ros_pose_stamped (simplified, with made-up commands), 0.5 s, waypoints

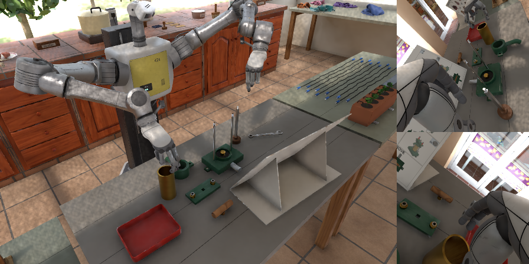R 653 -288 154, 0 0 -100, 100 -1 0, 68, tips 12 9 134, 26 94 136, 7 93 136, -11 43 71. L 602 203 265, 0 0 -100, -49 87 0, 17, tips 15 -28 134, 17 -74 136, 7 -47 80, -11 -43 71. Base. Camera 1269 -652 765, -63 53 -57, 65 76 -3
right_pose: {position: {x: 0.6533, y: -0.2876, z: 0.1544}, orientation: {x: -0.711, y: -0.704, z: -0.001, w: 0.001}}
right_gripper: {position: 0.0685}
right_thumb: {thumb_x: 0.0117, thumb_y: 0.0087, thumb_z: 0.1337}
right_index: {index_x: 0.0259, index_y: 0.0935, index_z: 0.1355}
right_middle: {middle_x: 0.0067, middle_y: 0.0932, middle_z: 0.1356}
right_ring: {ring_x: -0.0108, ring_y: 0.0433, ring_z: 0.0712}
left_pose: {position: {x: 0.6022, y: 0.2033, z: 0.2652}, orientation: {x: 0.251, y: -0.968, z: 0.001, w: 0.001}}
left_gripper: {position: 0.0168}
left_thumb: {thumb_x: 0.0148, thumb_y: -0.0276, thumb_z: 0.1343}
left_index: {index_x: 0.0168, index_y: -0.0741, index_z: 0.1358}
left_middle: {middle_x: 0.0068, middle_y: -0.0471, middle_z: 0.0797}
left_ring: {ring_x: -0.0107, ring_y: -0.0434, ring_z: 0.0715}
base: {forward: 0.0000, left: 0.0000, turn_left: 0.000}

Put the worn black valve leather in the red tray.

right_pose: {position: {x: 0.6158, y: -0.1861, z: 0.1945}, orientation: {x: -0.712, y: -0.702, z: 0.003, w: 0.003}}
right_gripper: {position: 0.0330}
right_thumb: {thumb_x: 0.0143, thumb_y: 0.0271, thumb_z: 0.1343}
right_index: {index_x: 0.0259, index_y: 0.0750, index_z: 0.1356}
right_middle: {middle_x: 0.0067, middle_y: 0.0745, middle_z: 0.1356}
right_ring: {ring_x: -0.0108, ring_y: 0.0434, ring_z: 0.0714}
left_pose: {position: {x: 0.6021, y: 0.2040, z: 0.2652}, orientation: {x: 0.251, y: -0.968, z: 0.005, w: -0.002}}
left_gripper: {position: 0.0171}
left_thumb: {thumb_x: 0.0152, thumb_y: -0.0272, thumb_z: 0.1339}
left_index: {index_x: 0.0167, index_y: -0.0739, index_z: 0.1358}
left_middle: {middle_x: 0.0066, middle_y: -0.0465, middle_z: 0.0797}
left_ring: {ring_x: -0.0106, ring_y: -0.0433, ring_z: 0.0711}
